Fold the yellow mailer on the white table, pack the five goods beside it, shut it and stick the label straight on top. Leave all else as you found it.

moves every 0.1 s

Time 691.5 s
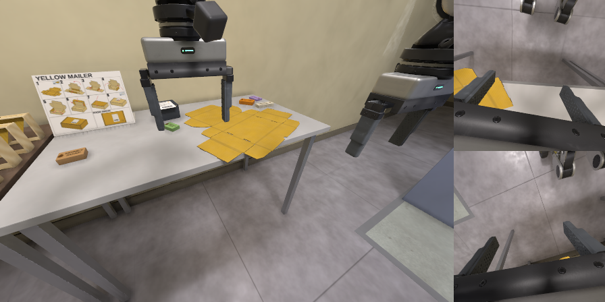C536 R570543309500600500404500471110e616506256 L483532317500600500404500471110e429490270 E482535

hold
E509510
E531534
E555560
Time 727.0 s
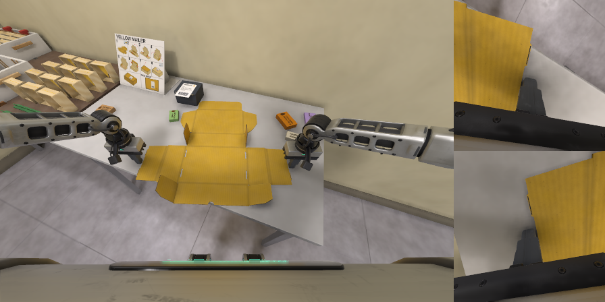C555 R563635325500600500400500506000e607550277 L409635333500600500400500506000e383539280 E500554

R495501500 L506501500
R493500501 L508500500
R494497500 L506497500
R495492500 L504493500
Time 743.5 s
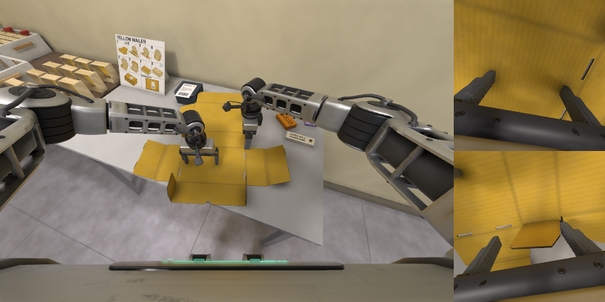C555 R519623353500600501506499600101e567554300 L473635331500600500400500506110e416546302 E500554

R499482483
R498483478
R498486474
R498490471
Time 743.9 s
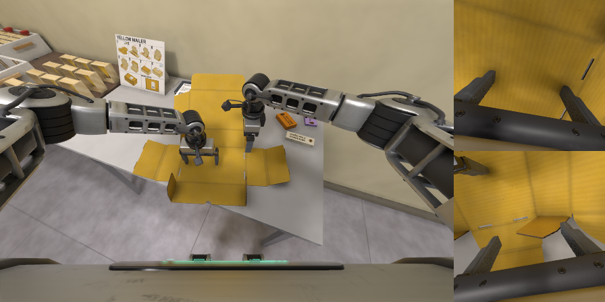C555 R518615344500600502506498600101e575552299 L473635331500600500400500506110e416546303 E500554

R498493470
R499496472
R499495478
R499493480
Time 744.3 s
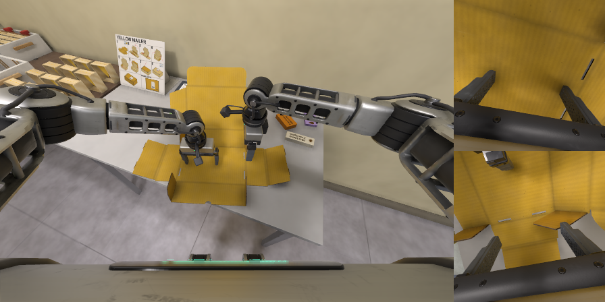C555 R517611331500600502506498600100e581551297 L473635331500600500400500506110e416546303 E500554

R498493479
R498496472
R497501463
R497504459
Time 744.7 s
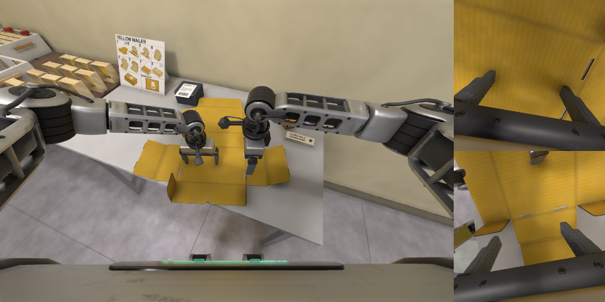C555 R516609316500600501506499600100e584552295 L473635331500600500400500506110e416546303 E500554

R497503459
R497503459
R497503462
R498503477
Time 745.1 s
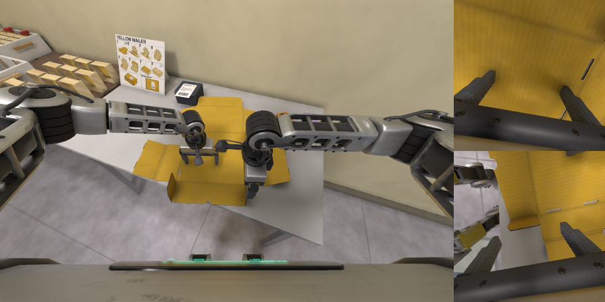C555 R514610298500600501506499600100e586555292 L473635331500600500400500506110e416546303 E500554

hold
R500501501
hold
R500501502
R500506503 L499515500500501500500
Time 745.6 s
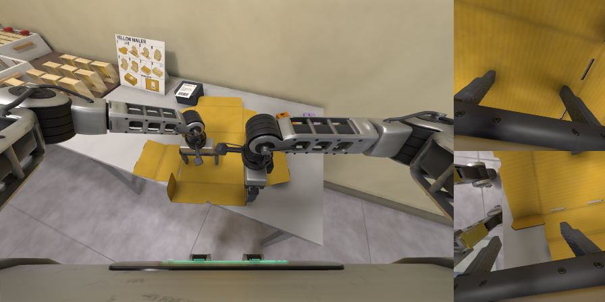C555 R514610298500600500506500600100e586556292 L473635331500600500400500506110e416546303 E500554

R500512502
R500524502 L500515501500502500500
R500535502
R500539502
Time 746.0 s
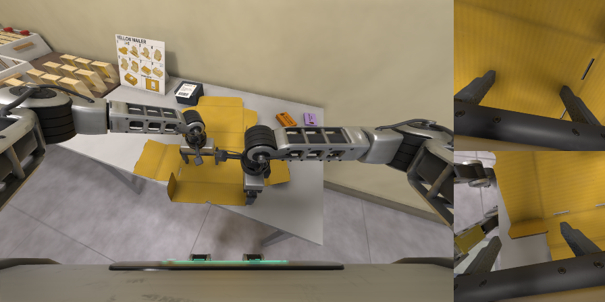C555 R514618298500600500506500600100e586560290 L473635331500600500400500506110e416546303 E500554

R500536502 L499516499
R500522503
R500506505
R500493507
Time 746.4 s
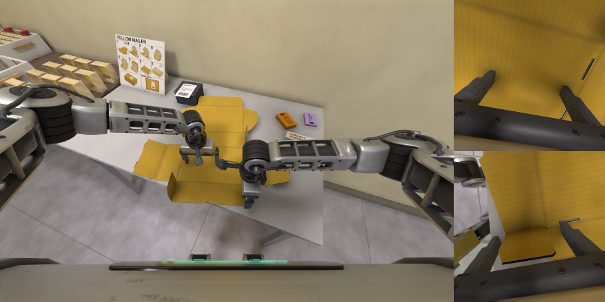C555 R514630299500600500506500600100e585564289 L473635331500600500400500506110e416546303 E500554

R501487507
R501484509
R500483511
R500482515
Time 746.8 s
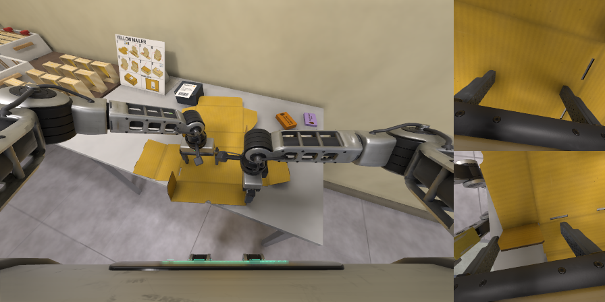C555 R515623302500600500506500600101e586560290 L473635331500600500400500506110e416546303 E500554

R501482521
R502483527
R502486530
R502491533
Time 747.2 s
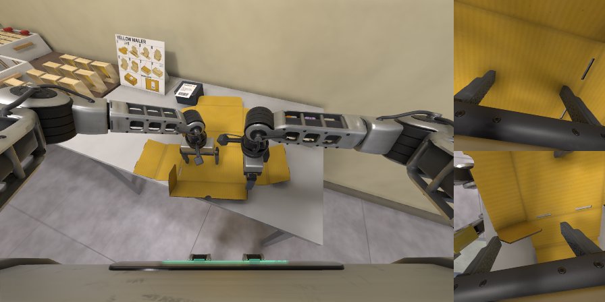C555 R515615310499600499505501600101e585556293 L473635332500600501400500506110e417546303 E500554

R502496535
R502501534
R502506532
R502510531
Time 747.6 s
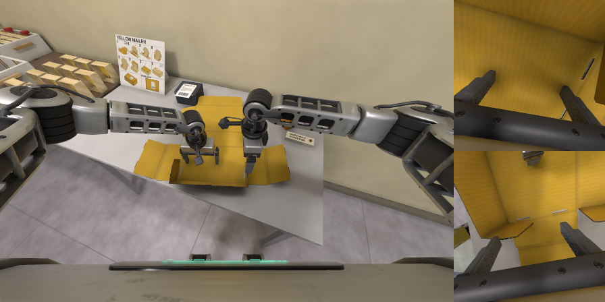C555 R516613323499600499506501600100e582553295 L473635332500600501400500506110e417546303 E500554

R502513528
R501514519
R501512511 L498514497
R500510505 L498506497
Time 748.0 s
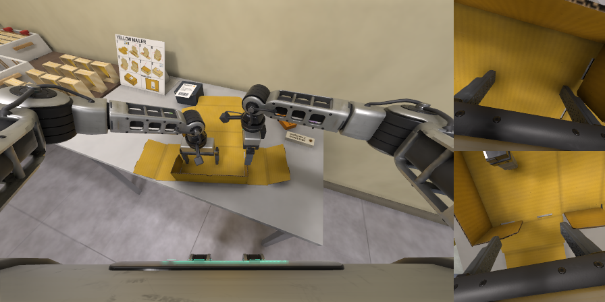C555 R517616331499600499506501600100e579554296 L473635331500600501400500506110e416546303 E500554

L498495497
L498477497
L499460498e489473501
L499457490e487473499
